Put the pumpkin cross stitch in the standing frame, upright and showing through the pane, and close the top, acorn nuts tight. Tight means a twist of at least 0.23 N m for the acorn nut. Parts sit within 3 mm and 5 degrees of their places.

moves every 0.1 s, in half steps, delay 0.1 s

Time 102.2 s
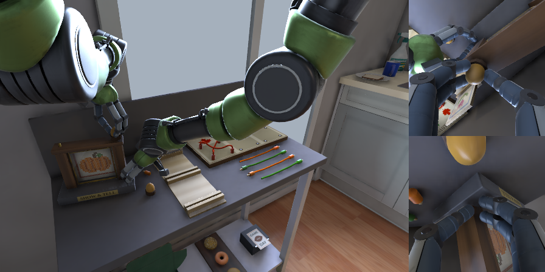C529 R440620398438578508466482408006t500488645i512511647m488511646e529527337 L432583405514599493411516543017t500517644i512483646m488483646e453515317

Ri500507504 Lt500503500i500497500m500496500
Lt500506500i500494499m500494499
Lt500506501i500494500m500494500
Lm500496500
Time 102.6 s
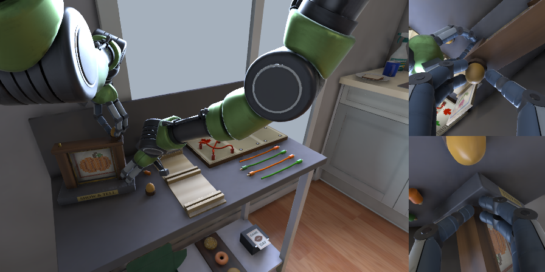C529 R440620398438578508466482408006t500488645i512511647m488511646e529526338 L431583405514599494412516544026t500521644i512479647m488478646e453515317

hold
Lt500502500
L501502498
Lt500501500
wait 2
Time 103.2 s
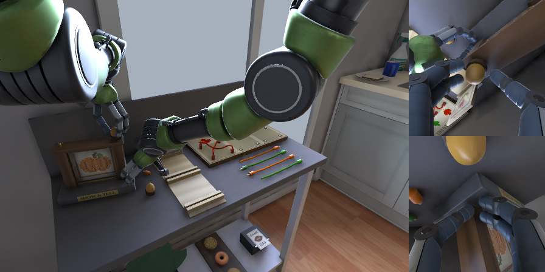C529 R440620398438578508466482408006t500488645i512511647m488511646e529526338 L431583405514599493412516544035t500527645i512475647m488475646e453515316

R507504494 L498486499
R507488494 L498470499500498500500
R507470494 L499452504503490497500
R507452488 L502442507507480492500t500504500i500496500m500496500
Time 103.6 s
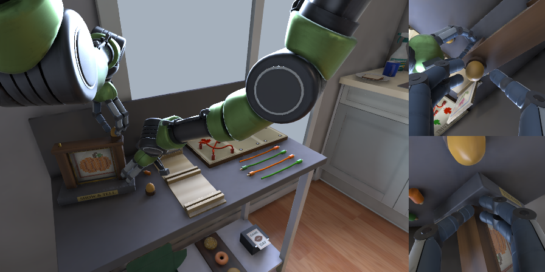C529 R441620397439579508465482408007t500488645i512514649m488511646e530527337 L431581405514599494411516544035t500527645i512475647m488475646e453515316

R516446470502502501500i500498498 L510446519515460482500
R529454443i500494497 L519460535523440473500t500503500
R544472410502502501500 L532484551530424462500m500499500
R552488389i500497498 L543504562532414457500
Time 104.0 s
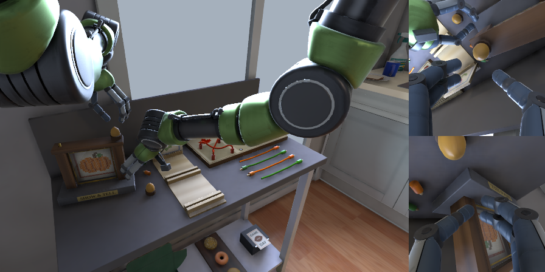C529 R444612392439579509465483408007t500488645i512513648m488511646e538530331 L433573410525597508405522523042t500530645i512471647m488471646e452515316

R556502382 L550520564531408454500
R553508392 L556528567529404453500
R542510413497500501500 L560530562527402453500
R528508438 L561532554523398453500
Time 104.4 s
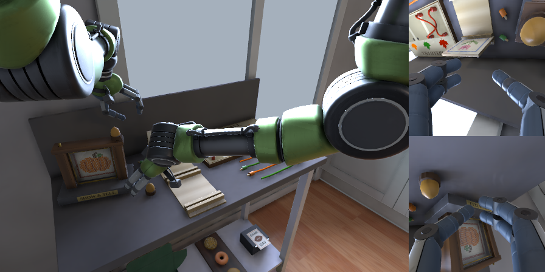C529 R453612374439579510464484408006t500488645i512511646m488511646e553532322 L441576422535584541414546480042t500530645i512471647m488471646e452514317

R516504465 L553538534518396453500
L545546516513392451500
L534554494508392452500
L526560478504390450500
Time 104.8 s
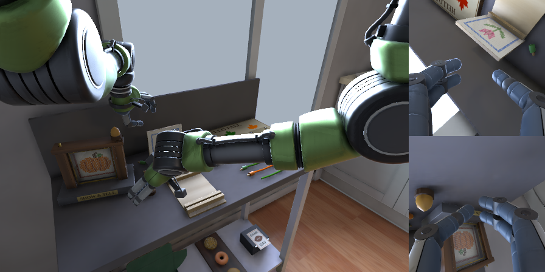C529 R455612368439579509464483408006t500488645i512511646m488511646e558532320 L450582429523570567453569444042t500530645i512471647m488471646e455515317

L519564462500390451500
L516562455495390451500
L515558450491392451500
L513552449488392454500
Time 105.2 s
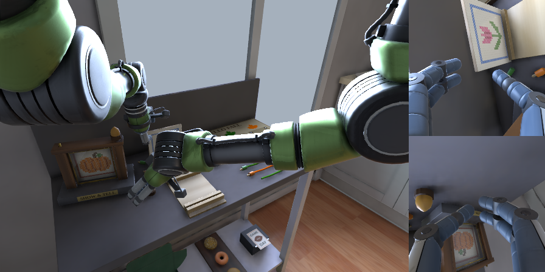C529 R455612368439579509464482408006t500488645i512511646m488511646e558532319 L453592424496567574515574434042t500530645i512471647m488471646e458519311

R501500498 L514546447483392455500
L515540446481392456500
L514534441477394459500
L514528437475394460500
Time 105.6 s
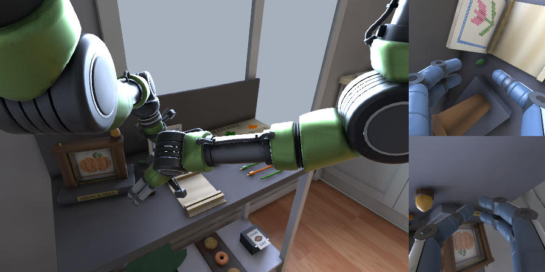C529 R455612368439579509464482408006t500488645i512511646m488511646e558532320 L455600415473577557568557455042t500530645i512471647m488471646e460520309

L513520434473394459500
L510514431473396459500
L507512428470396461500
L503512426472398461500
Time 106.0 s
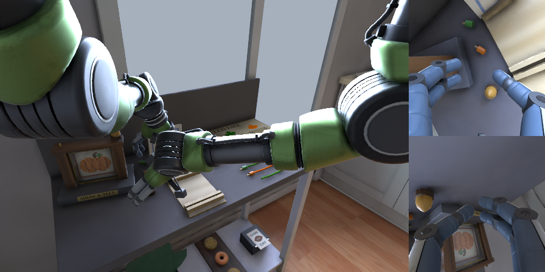C529 R456612368439579509464482408006t500488645i512511646m488511646e558532320 L457604403467591525594534499042t500530645i512471647m488471646e461521308

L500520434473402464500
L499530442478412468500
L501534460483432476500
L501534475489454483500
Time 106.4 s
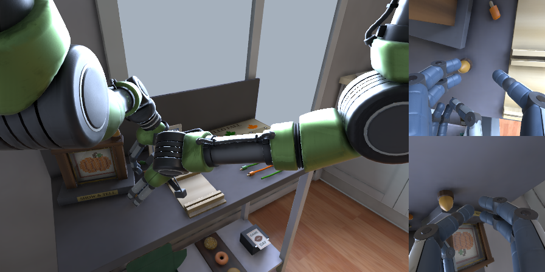C529 R455613368439579509464482408006t500488645i512511646m488511646e558532320 L457608392481598497587518546042t500530645i512471647m488471646e459522305

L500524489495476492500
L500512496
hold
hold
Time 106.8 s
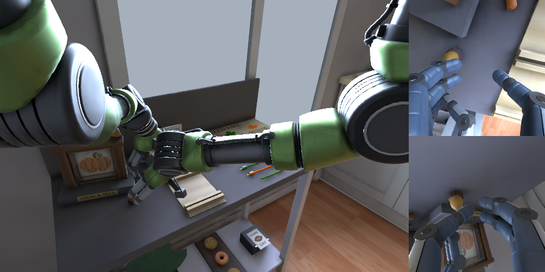C529 R455613368439579509464482408006t500488645i512511646m488511646e558532320 L457612390488599491580516558042t500530645i512471647m488471646e458522305

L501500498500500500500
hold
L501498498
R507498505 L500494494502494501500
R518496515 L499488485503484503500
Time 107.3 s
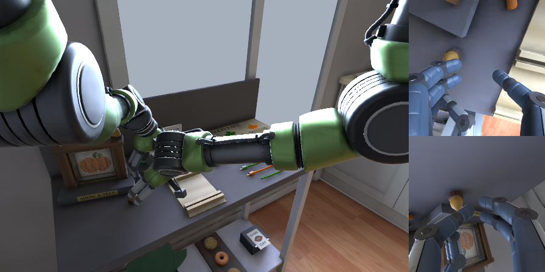C529 R455613368439579509464482408006t500488645i512511646m488511646e558532320 L457612390488599490580516558042t500530645i512471647m488471646e458522306

R532494540 L492482471504464506500
R546492569 L478474457506442507500
R548494602 L462476453505424504500
R541496632502500501500 L446490462503414499500
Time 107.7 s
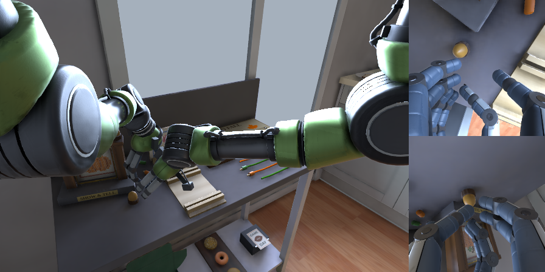C529 R461612376439579508464482408006t500488645i512511646m488511646e560532319 L455609385487599490564516575042t500530645i512471647m488471646e459525297

R530500645 L445508476498422495500
R521504645 L457524490497440492500
R514504625 L475524497498462495500
R511502594 L490516498
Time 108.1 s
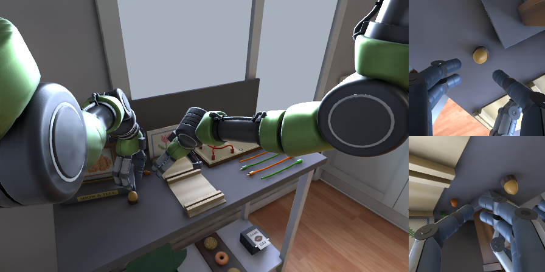C529 R465612399438578508465482408006t500488645i512511646m488511646e553532323 L447611381495599485528516595042t500530645i512471647m488471646e458528291

R508500557 L499506497
R505498526
hold
hold
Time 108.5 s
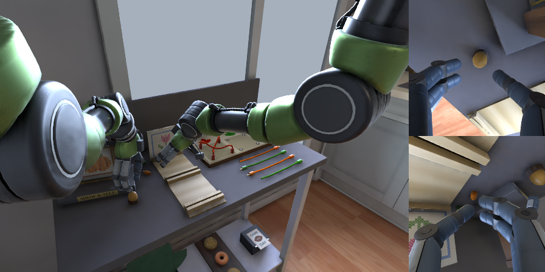C529 R466612409438578509465482408006t500488645i512511646m488511646e548531329 L447612381496599485523516596042t500530645i512471647m488471646e457527292

hold
hold
hold
hold
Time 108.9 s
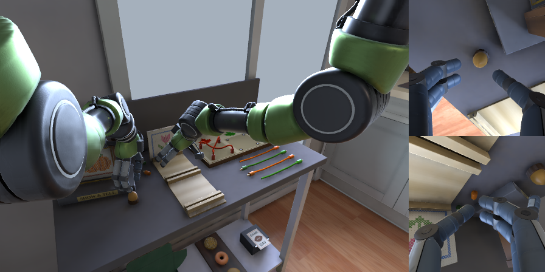C529 R466613409439578509464483408006t500488645i512511646m488511646e548531329 L447612382496599485524516596042t500530645i512471647m488471646e457527292

hold
L501496496
hold
hold
hold
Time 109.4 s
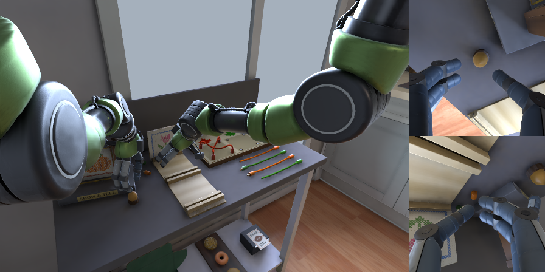C529 R466612409439578509464483408006t500488645i512511646m488511646e548531329 L447612381496599485524516596042t500530645i512471647m488471646e457527291

L500512500500502500500
L497526501
L497544501
L498554499500502500500t500496500i500505500m500504500
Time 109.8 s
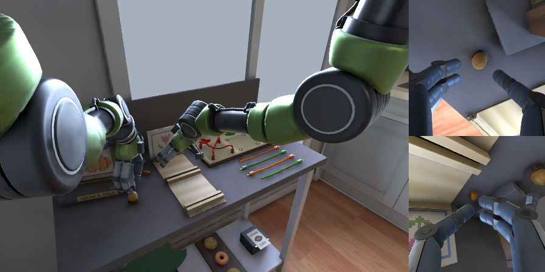C529 R466612409439578509464483408006t500488645i512511646m488511646e548531329 L447615382496599485524516596042t500530645i512471647m488471646e457527293

L500552500m500505500
L501544498t500496500i500505500
L501526498t500496500i500505500m500505500
L501512498t500496500i500505500m500505500
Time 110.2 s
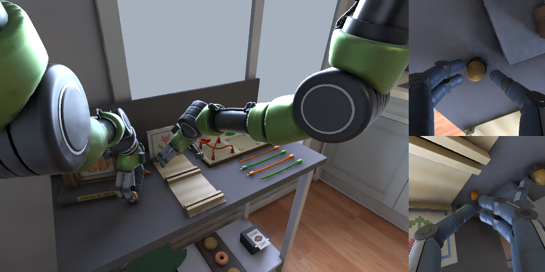C529 R466613409439578509464483408006t500488645i512511646m488511646e548531329 L446623382496599484525516595033t500526645i512476647m488476646e456525297

Lt500496500i500505500m500505500
Lt500496500i500505500m500505500
Lt500496500i500505500m500505500
Lt500496500i500505500m500505500
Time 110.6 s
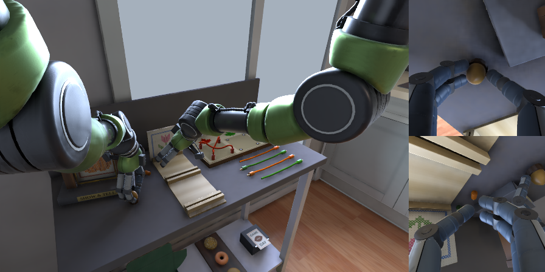C529 R466612409439578509464483408006t500488645i512511646m488511646e548531329 L446624382496599485525516595022t500521645i512482647m488481646e456525298

Lt500501500i500502500m500505500
Lt500494498i500505498m500504498
Lt500480491i500515493m500514494
Lt500469483i500524488m500522489
Lt500468482i500525488m500524488
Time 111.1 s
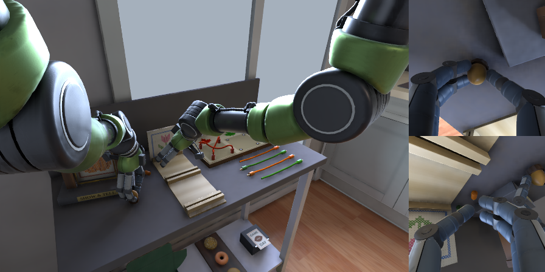C529 R466613409439578509464483408006t500488645i512511646m488511646e548531329 L446624382496599485525516595017t500519645i512485646m488485646e456525299

Li500525488
L501490498t500470484i500526488m500525488
L501476498502500501500
L504452501504496501500
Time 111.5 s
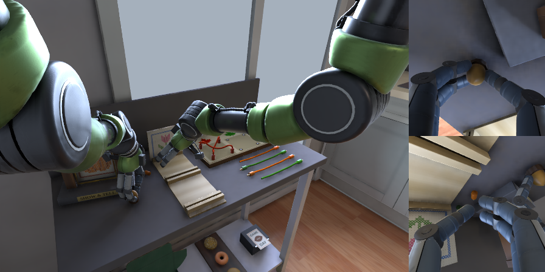C529 R466612409439578509464483408006t500488645i512511646m488511646e548531329 L446624382496599485525516595015t500517643i512485646m488485646e456525298

L509426505507492503500
L511396521509490504500
L513374537509488504500
L514362559506488502500
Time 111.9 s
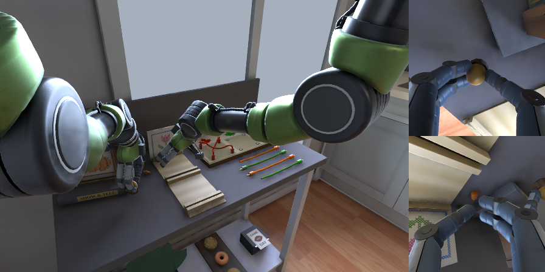C529 R466613409439578509464483408006t500488645i512511646m488511646e548531329 L447614383495599488522513597015t500517644i512485646m488485646e458527292

L511362577503488499500
R495500496 L504366589498490495500
R484500487 L495370597492490493500
R460500471 L478378596490488492500
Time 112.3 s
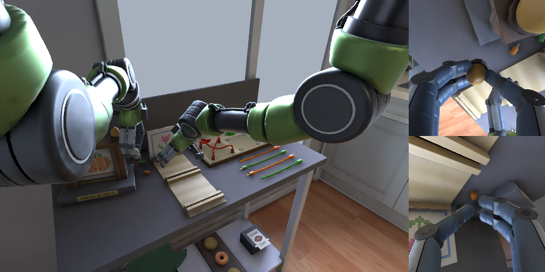C529 R466612409439578509464483408006t500488645i512511646m488511646e548531329 L449591395496599490515510598015t500517644i512485646m488485646e458525298

R432498454500498500500 L457388588488486491500
R410498444 L430406565491484490500
R395496444500500500500 L400428536492482493500
R402498453 L374456503495478496500
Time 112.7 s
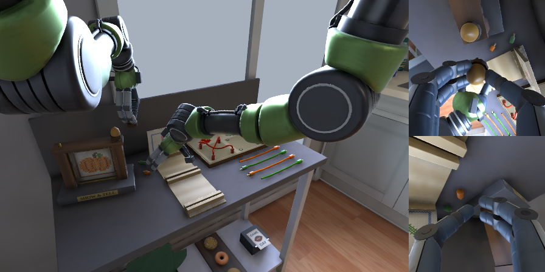C529 R457613403439578509465483408006t500488645i512511646m488511646e545531330 L443572410502599484508516598015t500517644i512485646m488485646e454515316

R420496469 L357480475496476499500
R447498482 L352500451499472502500
L356514435500470504500
L367524427502470507500
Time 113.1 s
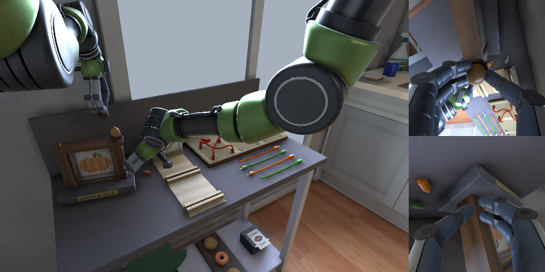C529 R442613397439579509464483408006t500488645i512511646m488511646e536529333 L418568407507598482493518598015t500517644i512485646m488485646e442513316

L383532427502470507500
L409538437502472507500
L438538455502476507500
L467532474502484507500
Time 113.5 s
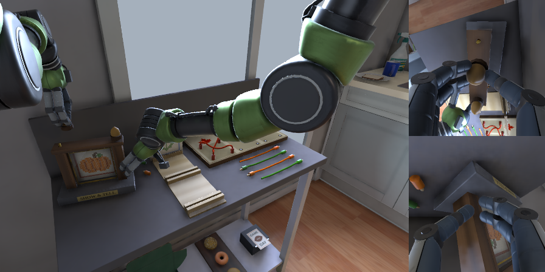C529 R441613397439578509464483408006t500488645i512511646m488511646e535529333 L400572397506599484478517596015t500517644i512485646m488485646e439515311

L487518489
L498508495499496502500
L501500498
L503498499
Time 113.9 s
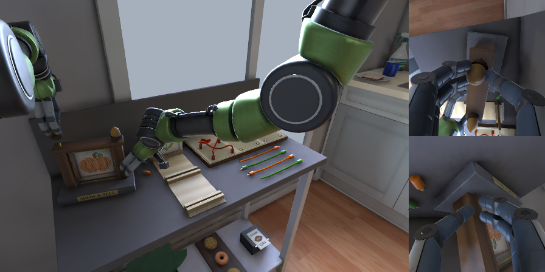C529 R441613397439579509464483408006t500488645i512511646m488511646e535529333 L396577394505599485471516594015t500517644i512485646m488485646e438517308

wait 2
R501498498
R501506498 L501504498
R498518499501500498500 L500514500
R496532500 L500522500
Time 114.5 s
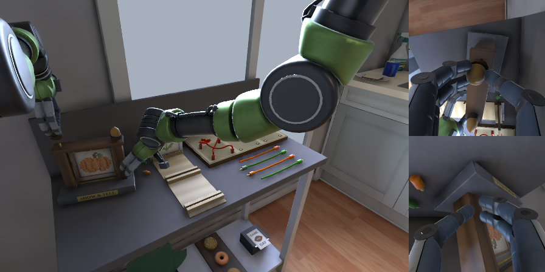C529 R441613397439578509464483408006t500488645i512511646m488511646e535529333 L396577394505599485470516594015t500517644i512485646m488485646e438517309

R496540500 L500524500
R498540499 L500522500
R501534498 L500518500
R501524498 L501514498t500471485i500526487m500526487
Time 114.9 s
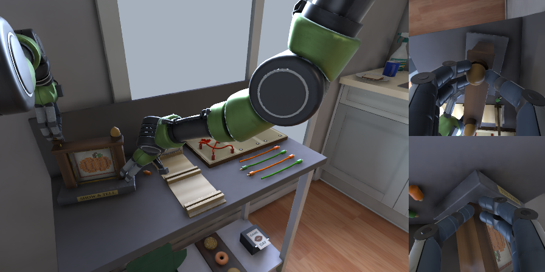C529 R440619397439579509464483408006t500488645i512511646m488511646e531527336 L395581394505599485470516594015t500517644i512485646m488485646e438516309

R503514497
R505514498501500498500
Ri500501502
Ri500501503
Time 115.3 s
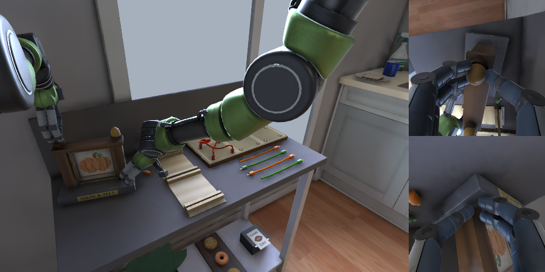C529 R440620397439578509465483408006t500488645i512510645m488511646e529526337 L395583394505599485470516594015t500517644i512485646m488485646e438516310

hold
hold
Ri500501503 L502500501500530500500t500473487i500524489m500524489
Ri500502504 L504500500500562500500t500478491i500520492m500519491
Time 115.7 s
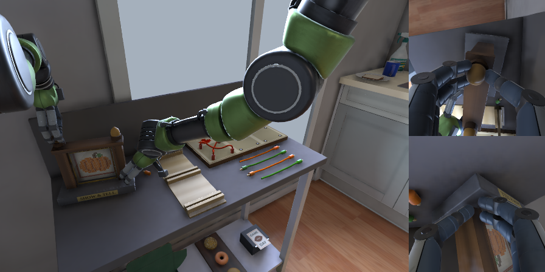C529 R440620397439579509465483408006t500488645i512510645m488511646e529526337 L395583394505599485471516594015t500517644i512485646m488485646e437516310

L505500498500602500500t500483494i500516494m500516494
L507502498498630499500t500486495i500514494m500513494
R504514500 L507502498498648499500t500487496i500512495m500511495
Ri500503504 L508502497498654499500t500488497i500510496m500510496
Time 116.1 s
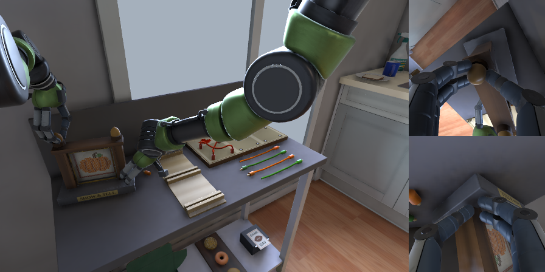C529 R440620397439579509465483408006t500488645i512510646m488511646e529526337 L396582394493599485537517591016t500518644i512485646m488485646e435514312

L506502496501656498500t500490497m500509496
L507502494499656497500i500509496
L505502493499656497500t500491498m500509497
Ri500504503 L505502493498656499500t500492498i500509497m500508497
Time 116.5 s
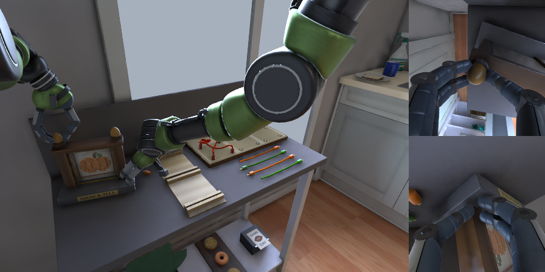C529 R440620397439579508465483408006t500488645i512510646m488511646e529526337 L396583393484599494591517538017t500518644i512484646m488485646e431509316

L503502493498656499500
L501502492498654499500t500493498
L498502493496654499500
L498502493496654500500
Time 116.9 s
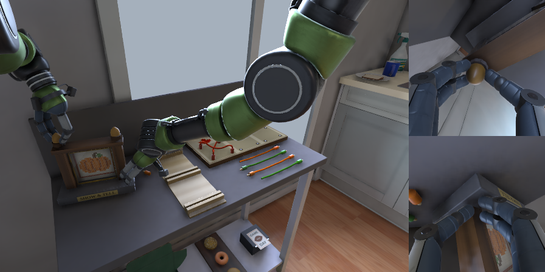C529 R440620397439579508465483408006t500488645i512511646m488511646e529526337 L396583393485599509587517453017t500518644i512483647m488484646e429503323

Ri500504504 L496502494497656501500
L495502496497656501500t500494498
L495502496497656501500
L494502498499656502500
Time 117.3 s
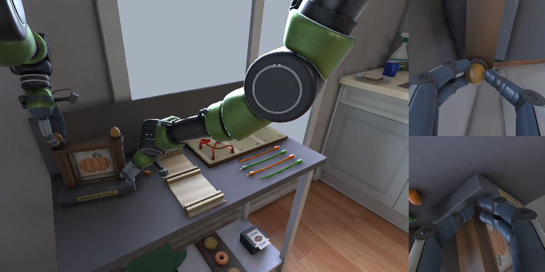C529 R440620397439579508465483408006t500488645i512510647m488511646e529527337 L396583393497599516519517403017t500518644i512483647m488484646e430499327

L496502500499656502500
L496502500499656502500
Ri500505503 L495502502499658504500
L497502503501658503500
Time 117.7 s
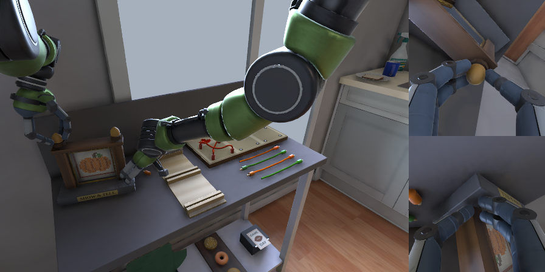C529 R440620397439579508465483408006t500488645i512510647m488511646e529527337 L395583393511599513437517425017t500518644i512484647m488484646e434504323

L499502504501658503500
L499502504503656503500
Ri500505504 L500502504503656503500
L500502504504652501500
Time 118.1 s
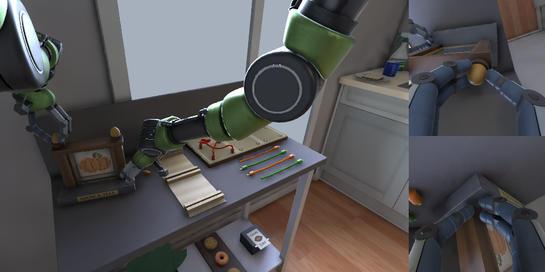C529 R440620397439579508465483408006t500488645i512511646m488511646e529527337 L395583393517599497402517514017t500519645i512485646m488485646e438513315

L500502506504636501500
L500502506504612501500t500494498i500505498m500505498
L500502504504572501500t500498499i500502499m500501499
Lt500501500i500499500m500499500
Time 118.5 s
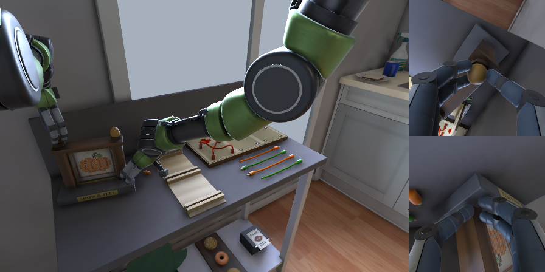C529 R440620397439579509465483408006t500488645i512511646m488511646e529526337 L395583393512599488430517569017t500520644i512485646m488485646e439515311

Ri500506504 Lt500502500i500498500m500498500
Lt500504500i500497500m500497500
Lt500505500i500496500m500496500
L499500502t500508501i500491500m500491500
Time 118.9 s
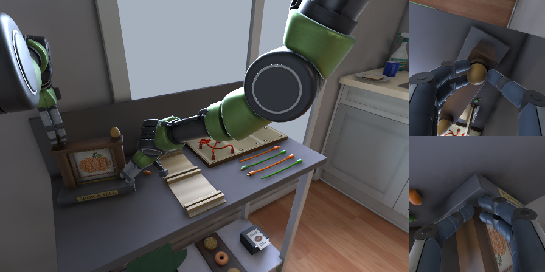C529 R440620397439579509465483408006t500488645i512511646m488511646e529526337 L395583393510599488437516576023t500522644i512482646m488482646e439516310

L499498502500500500500m500492501
Ri500506504 Lt500502501
L497498501500484500500t500501500i500496500m500496500
L496500499500456500500i500498500m500498500
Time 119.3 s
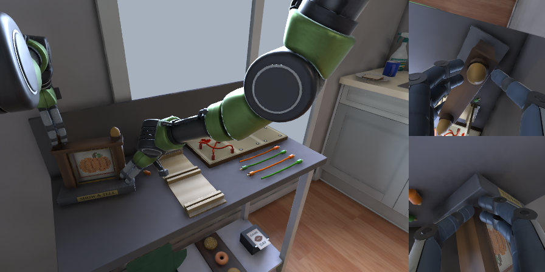C529 R440620397439579508465483408006t500488645i512511646m488511646e529526337 L395583394510599488437516576037t500528645i512474647m488474646e439516310

Ri500507504 L496500499500418500500
L497500497500384500500
L495500496500362500500
L495500496499350502500
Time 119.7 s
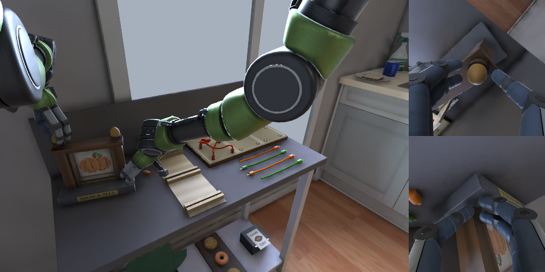C529 R440620397439579509465483408006t500488645i512511646m488511646e529526337 L395583393515599494409517538039t500529645i512473647m488473646e439515312

L495498496499346502500
L498500495499344502500
L500500496499344502500
L501500496499346502500
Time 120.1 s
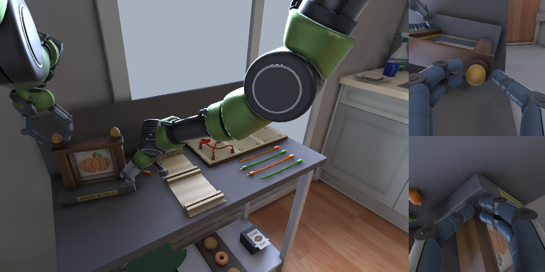C529 R440620397439579509465483408006t500488645i512511647m488511646e529526337 L395583393514599508413517454039t500529645i512473647m488473646e437510318

L503498497498346499500
L504498495498346499500
L503498497498344499500
L503500497498344499500
